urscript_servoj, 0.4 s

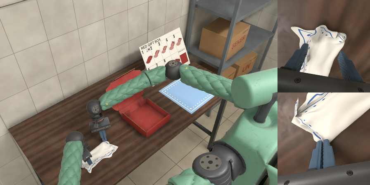R joints 87 -2 -102 71 -65 80 -85, 713 294 16, -40 9 -91, 43 90 -10, 2. L joints 73 76 -83 114 88 -73 -55, 668 451 36, 7 -18 -98, 100 -2 7, 64. Torso joints 611. Base. Camera -81 777 1214, 53 -51 -68, -70 -72 0
servoj([1.5162, -0.0384, -1.7867, 1.2317, -1.1326, 1.3932, -1.4885]) # right
rq_move(250) # right
servoj([1.2660, 1.3237, -1.4401, 1.9821, 1.5319, -1.2815, -0.9542]) # left
rq_move(107) # left
set_torso([0.611])
set_base([0.000, 0.000, 0.0000])

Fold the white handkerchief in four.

servoj([1.5153, -0.0683, -1.7917, 1.1787, -1.1033, 1.4676, -1.5044]) # right
rq_move(243) # right
servoj([1.2662, 1.3598, -1.4348, 2.0912, 1.3785, -1.2379, -0.8957]) # left
set_base([0.000, 0.000, -0.0003])
